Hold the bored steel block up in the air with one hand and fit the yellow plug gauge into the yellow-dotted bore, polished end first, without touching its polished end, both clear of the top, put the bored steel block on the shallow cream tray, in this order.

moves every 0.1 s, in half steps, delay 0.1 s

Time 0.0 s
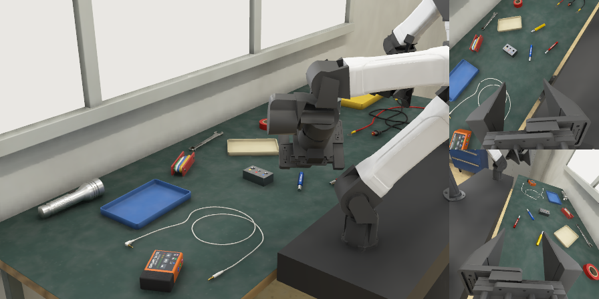C524 R608617607442542431420482557075 L543612515494572569599511497075

hold
R497500500501496502500 L498502501498504501500
R494502499507492505500 L498506504495508507500
R489504499513482510500 L495514507490518513500
R483508495521470514495 L493522511484528521500
R477512493529458520500 L490532516477542529500
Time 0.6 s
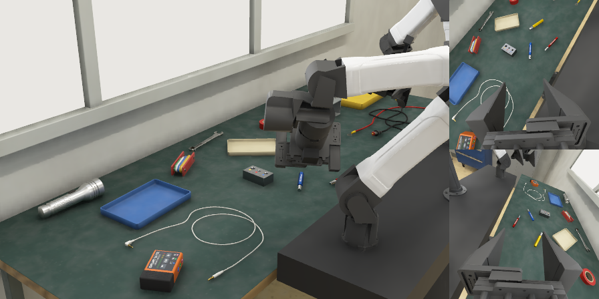C524 R607618606446544428416475548070 L543614516495575566598517488075

R470514491539448525496 L485540520474552537500
R465518492543442527500 L482546525470558542500
R461520493545438530497 L480546532470562545497
R461524493545436530500 L478544536471564547500
R459528494545436530497 L476542537472564548500
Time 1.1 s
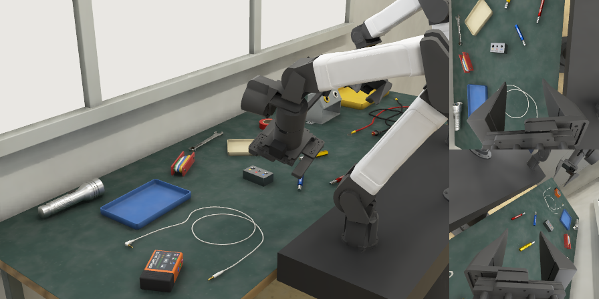C524 R598622604471561426417446488063 L538626524493588547568538437072

R459532494545436530500 L476542540475566551500
R459534494544438531497 L475540546475564551500
R461536496544438531500 L476540553478564552500
R459540497547436532497 L477536560479564553500
R456544497547436532500 L479536566482562554500
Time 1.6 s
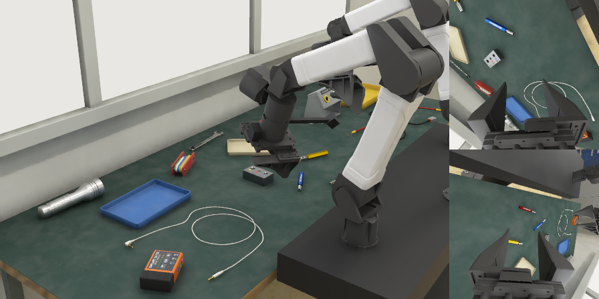C524 R588631603487581443456444430054 L531636535475590535506538408072

R456548497547436532497 L483534574484562557500
R455550498545438530500 L488532577486560558500
R456552500545438530497 L495530579487558557497
R459554497544438529500 L503530573489552553500
R463554496541440528500 L507528562491544546500
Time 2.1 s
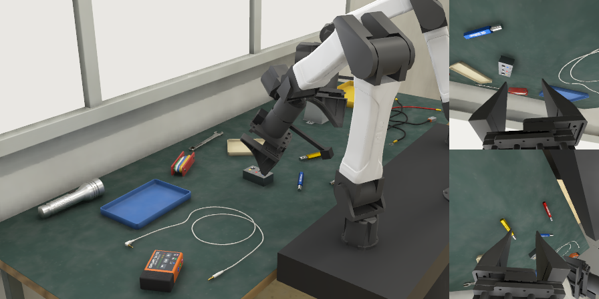C524 R577643602486595471515473405048 L528643554452577543448515416069

R468544495536450525500 L508522548494534536500
R472534497531460522500 L506516536496524527500
R477522498521472516500 L505510522497514515500
R486512499513482510500
R493506498507490505500 L501506502498504501500
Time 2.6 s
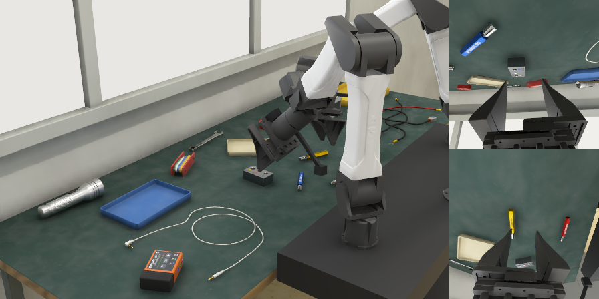C524 R571652602478597487546499411048 L529646562446568550432500427069

hold
hold
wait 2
R490504503501500502497 L496508508
R477512506501498502493 L490512519500502503496
R458522506503498503500 L484518537502504506500
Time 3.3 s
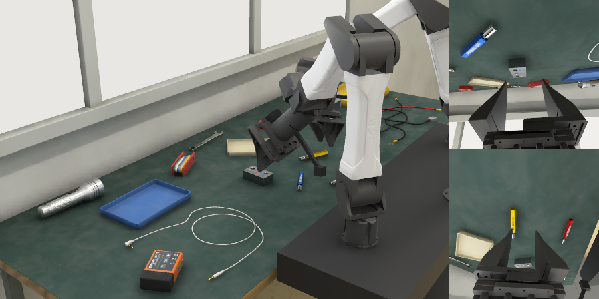C524 R569653602477597488547501412041 L528648564447568550431499428065

R449532508505498503500 L480522548504506507500
R459536510 L481528544
R475536507 L487534529503504503500
R488534502 L493538514
R496530498 L497540503
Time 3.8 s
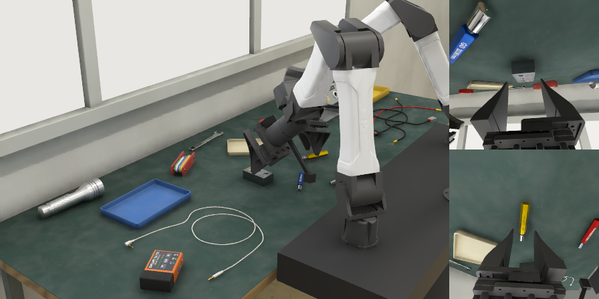C524 R561661603475596490548503412041 L525655572446564554428498430065

R500526500 L500534497497500500500
R504520502 L502526496
R504514502500500497500
hold
hold
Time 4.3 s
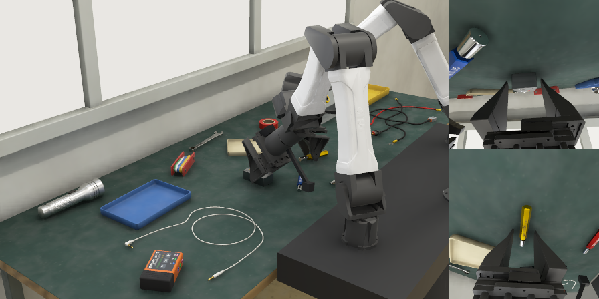C524 R560663604475596490548503412041 L525659572446565553428498430065

R503510500500500497460 L499504498500500500460
L499504498500500500460
L502504499500500500460
L502504499499500498461
R504508499 L499502498
R504502499 L501496502500500500500
R504492499499500498500 L498486504503500500500
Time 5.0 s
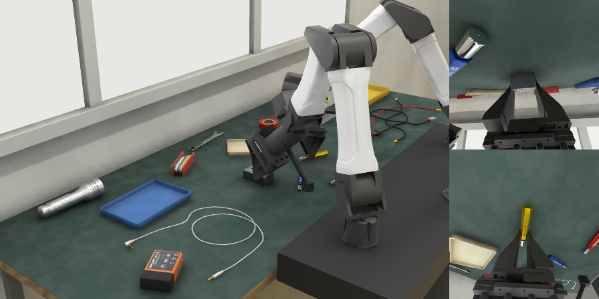C524 R560663604475596490547504412014 L525659572446565553429498430040

R499474498 L495466509507498502500
R492452496497504503500 L496444521511500504500
R486436499491514502500 L495418532521498506500
R484432493484524500500 L498394548535496508500
R484438490478534495500 L514378561546496509500
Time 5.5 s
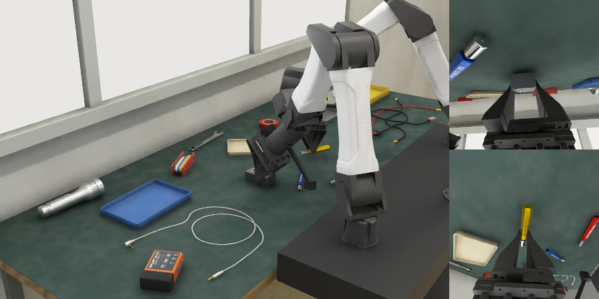C524 R561657603476597489544500410014 L526658569447568551428496430040

R487444487474544490500 L532378564552496509500
R489452486470548486500 L553388555553496505500
R489460486469550484500 L566400546554496503500
R490462485469550481500 L575404542555496501500
R489462483469550478500 L580404541557496500500
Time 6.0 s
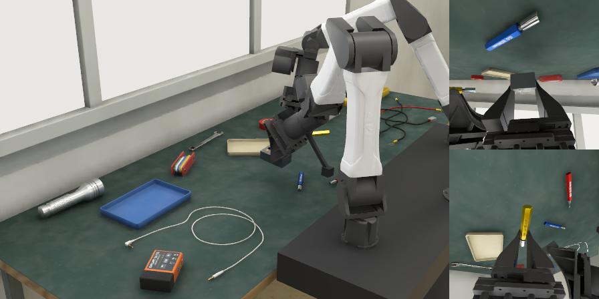C524 R557644600479595476509477403014 L538645574446556563429510430040

R487460485469550478500 L581400542559496496500
R487462485469550478500 L579398544559496496500
R489462486468550477500 L570400541556494496500
R487462485470548476500 L557404538552494494500
R489462486471548474500 L538412536546494493500
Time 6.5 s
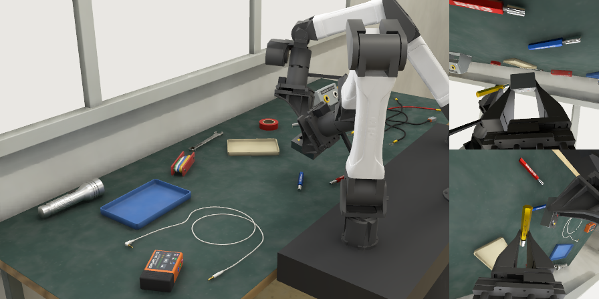C524 R555635596483590460463456418014 L558638575447543574429525434040

R489462486470548473500 L523418535
R489464486469548471500 L511422532536494494500
R489464486470546470500
R489464486470544470500
R487462487470546470500
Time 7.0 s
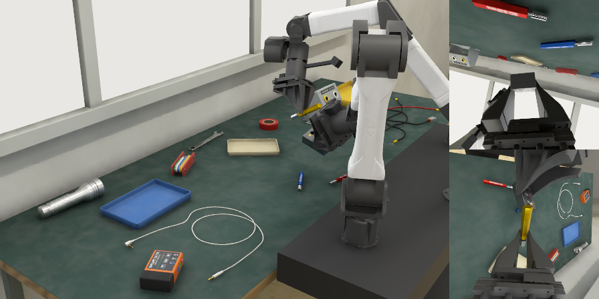C524 R552627593485583446425455452014 L564636575448538577428529437040

R487462487469544468500
R487462487469544466500
R489462486469542466500
R489464486471542467500
R494470477473536470500
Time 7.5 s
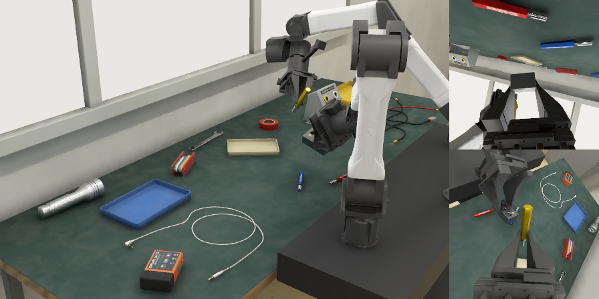C524 R549618590484572432403476497014 L564636575448538577428529437040

R500474469478528476500
R503482466483520485500
R507488461489512493500
R508494465493504498500
R508496475
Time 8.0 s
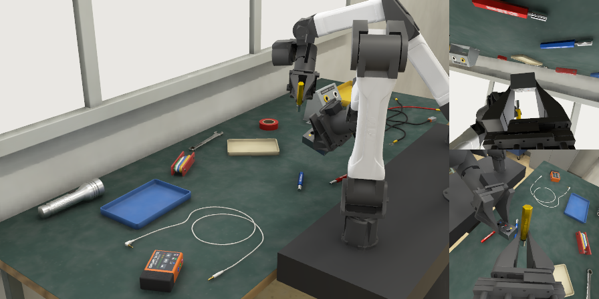C524 R549616583482565426402492518014 L564636575448538577428529437040

hold
R502492493
hold
hold
hold
R504496489498500504500
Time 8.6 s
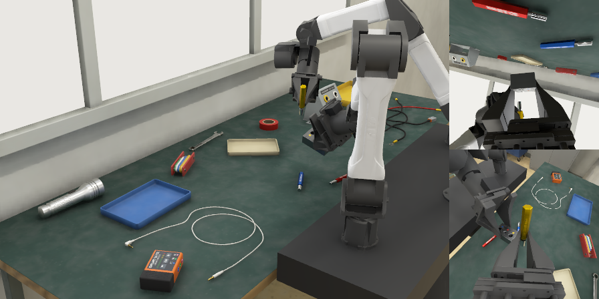C524 R550617580482565426402493518014 L564636575448538577428529437040

R510504481499500506500
R517512473499498506500
R520516468499498506500
R520518468
R521516472
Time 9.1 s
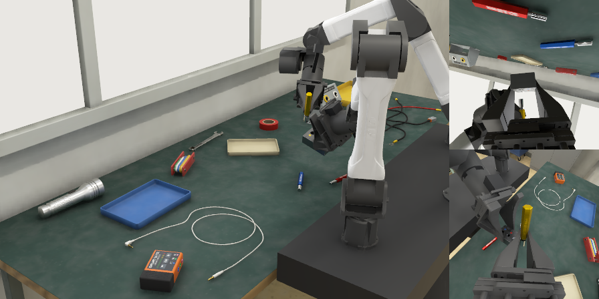C524 R554621575481565426402491517014 L564636575448538577428529437040

R518512475
R516508479
R510504484
R504500492
hold
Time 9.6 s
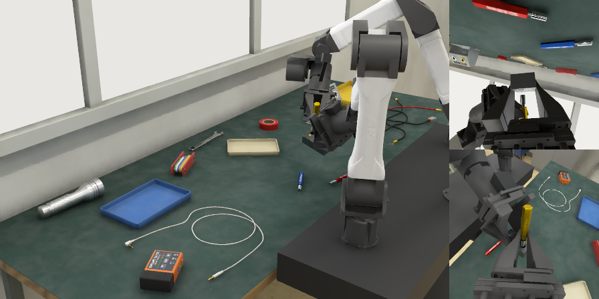C524 R557625571481565426402491517014 L564636575448538577428529437040

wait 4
R500498500
R500502503
R501506502
R501508504
R499510506
R499510506
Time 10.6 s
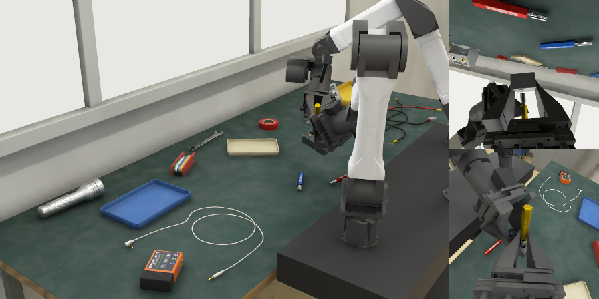C524 R557626572480565426402490517014 L564636575448538577428529437040

hold
hold
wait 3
R501510502498502494509
R501516504498504491500
R501516502501502494509
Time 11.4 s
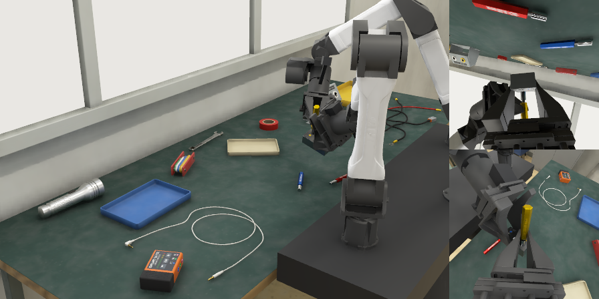C524 R557628572480565426402491518014 L564636575448538577428529437040

R503510500503498500500
R504514505500498503500
R504518505
R503518503495500497500
R501514502495502494500
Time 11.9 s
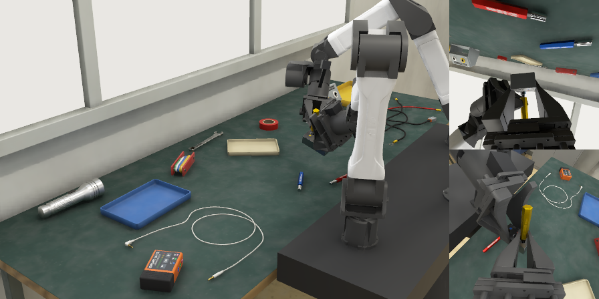C524 R557630573480565426402490517014 L564636575448538576428529437040

R503512500498502494500
R503516500503500495500
R504516502504500499500
R505516506503500500500
R505518503503500497500
R504518505502502493500
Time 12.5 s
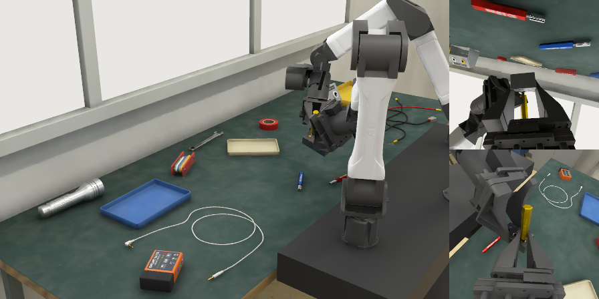C524 R557631573480563425402490518014 L564637575448539576428528437040

R503516503
R503512503502500496500
hold
hold
R500500500500500500500
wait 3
R501502502500500500510
R501500502500500500505
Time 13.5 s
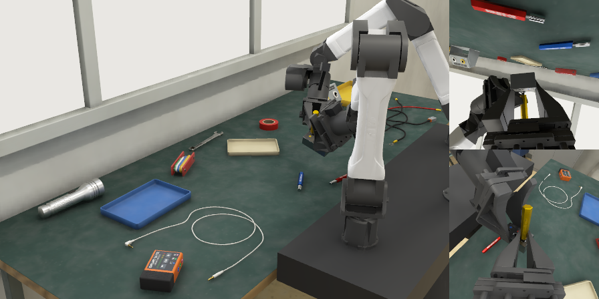C524 R557631573480563425402490518019 L564637575448539576428528437040

hold
R500502500
R500502500500500500510
R501504507502502499500
R503508510502502496506
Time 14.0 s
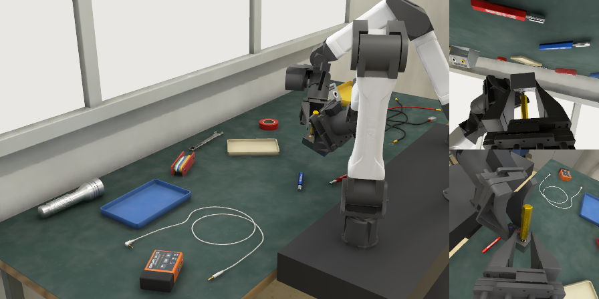C524 R557631573480563425402490518029 L564637575448539576428528437040

R505500516502500496500
R507488531
R510476544503500500500
R513472551505498503506 L500422538
R523476551510496510500 L499422540
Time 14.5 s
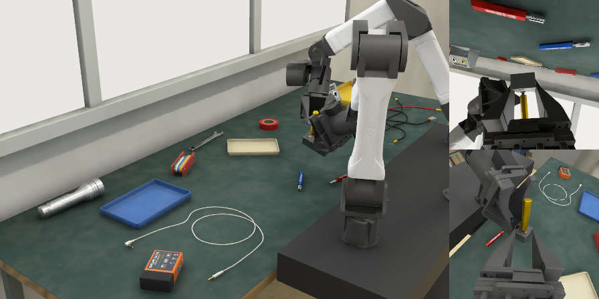C524 R559629580481565426402492518040 L564637575448539576428528436040

R531482547518492516506 L500422541536492494500
R537486545525488524500 L493422552532490495500
R541490544527486527506 L485424564529486494500
R545494543530486527500 L475426583525482495500
R544496541530488527506 L463428597522480495500
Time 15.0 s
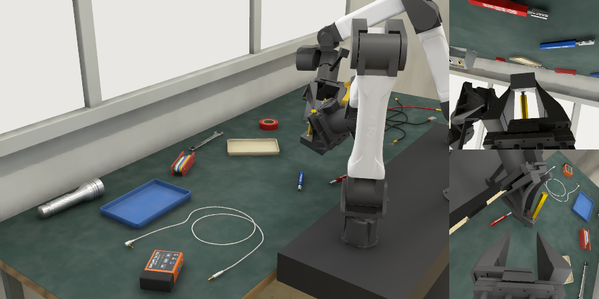C524 R567625591475573436404473506052 L562637578446541574430527434040

R543494540530486527500 L449430609517476496500
R543494540530486527506 L442434615513472497500
R543492540530486527500 L437438616512470498500
R544492539530486527507 L433442614511470501500
R543492540530486527500 L425446610510470502500
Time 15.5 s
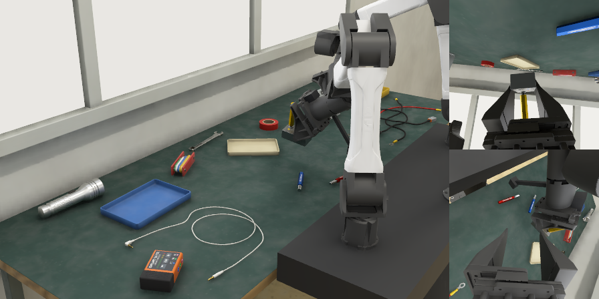C524 R579623602463580453415451484071 L549640597436553556443516419040

R541494541530486527503 L418450605508470504500
R536494538526488525500 L412452598507468505500
R532496530522490521500 L409456587505468506500
R522498518516494513500 L414454575506472508500
R512498508 L424452562509476508500
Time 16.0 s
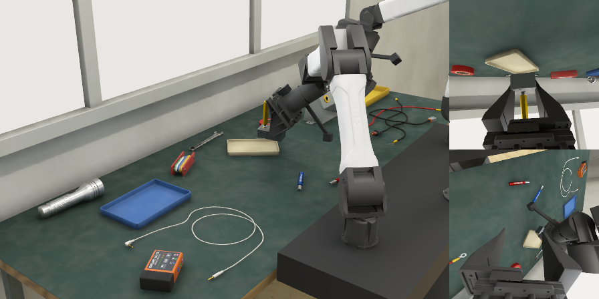C524 R586622610452580464427441466074 L534645611430562535458504409040

R504500505503498503500 L441446548510480510500
R501500502 L455440540514484511500
L464436532
L474432529520492512500
hold
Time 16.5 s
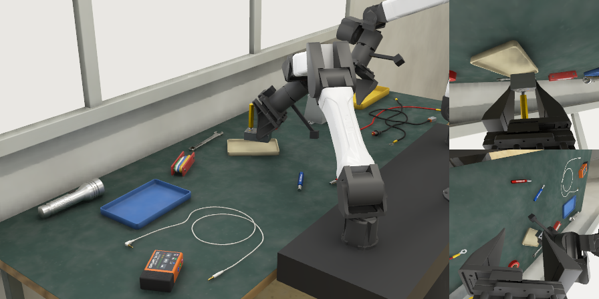C524 R587622611451580465428440464074 L526648615428565525466498406040

hold
hold
L476434540523496512500
L472440554523500512500
L469446567524502511500
L466450572526504510500
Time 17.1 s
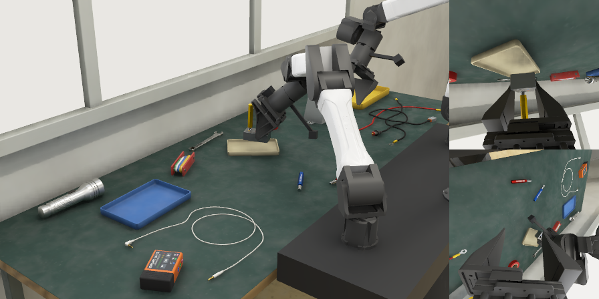C524 R587622611451580465428440464074 L526649617428565526464498407040

L469452564
L474454547523498512500
L479452535520496512500
L481450531
L482454528519494510500
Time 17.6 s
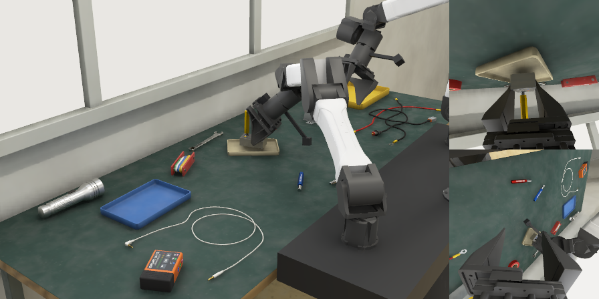C524 R587622611451580465428440464074 L524657623430565530459499409040

L482460522516496507500
L486470514512496505500
L492486509507498505500
L493494504504498505500
L490500500503498503500
L494502499
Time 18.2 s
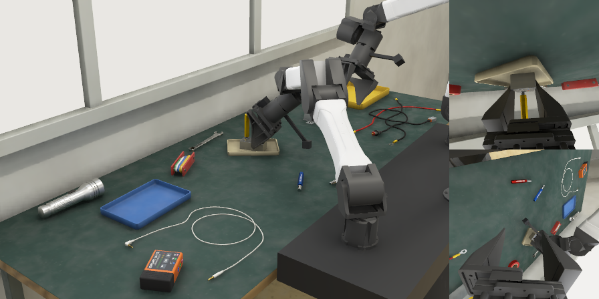C524 R587622611451580465428440464074 L524659623431566530459499409040

L494502499501498502500
hold
hold
L494500499500498503510
L494502499500498503503
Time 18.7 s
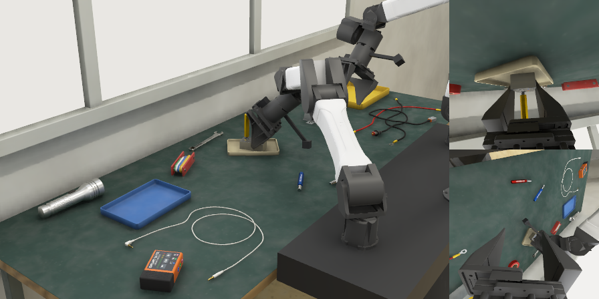C524 R587622611451580465428440464074 L524659623431566530459500409041

hold
L494502499
L494500499500500503507
hold
hold
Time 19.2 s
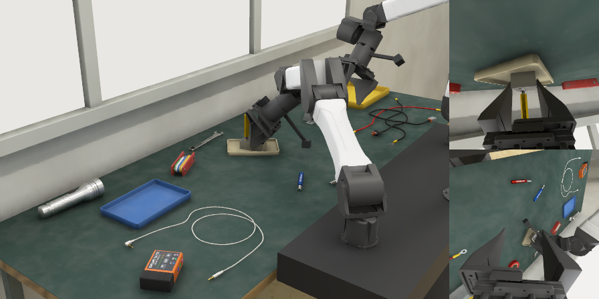C524 R587622611451580465428440464074 L523659623431565531459500409050

hold
L497498497498498501504
L503488497
L507474496
L516460495500500500500
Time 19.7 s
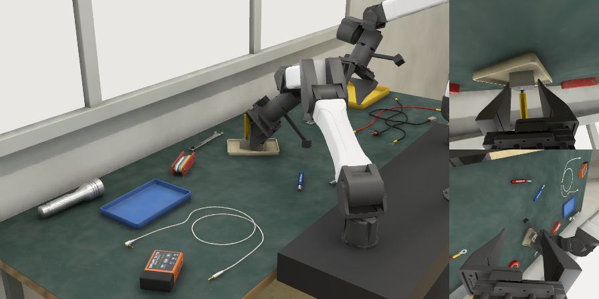C524 R587622611451580465428440464074 L524657623431565530459499409054

L526446491
L531436487502500499500
L533434481504500499510
L529438456504500499500
L527448429503500500518
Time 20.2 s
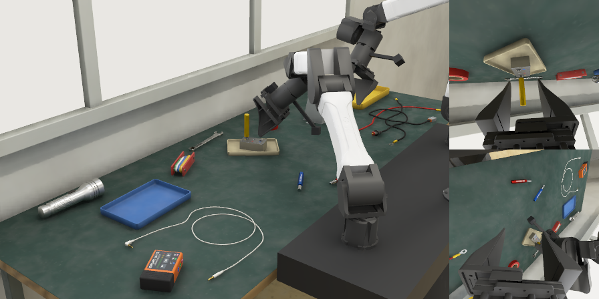C524 R587622611451580465428440464074 L531646619431566530459499409054

L523456411
L522466410500500500521
L517476426
L512484451
L505490475
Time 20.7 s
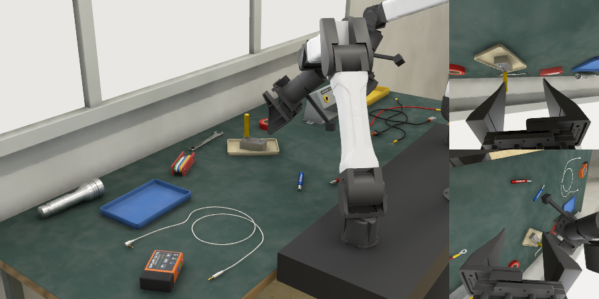C524 R587622611451580465428440464074 L536637600432567530459499409075

hold
hold
hold
hold
hold
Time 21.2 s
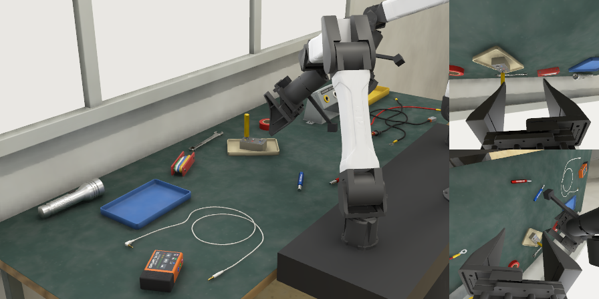C524 R587622611451580465428440464074 L537637598432567530459499409075

hold
hold
hold
hold
hold
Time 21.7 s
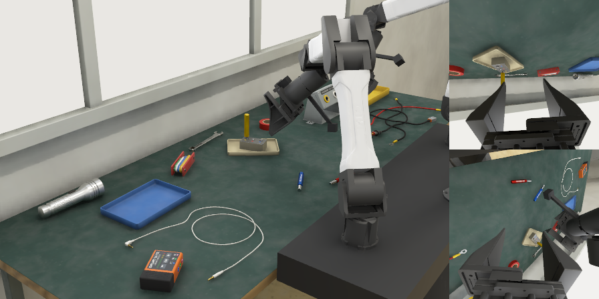C524 R587622611451580465428440464074 L537637598432567530459499409075

done
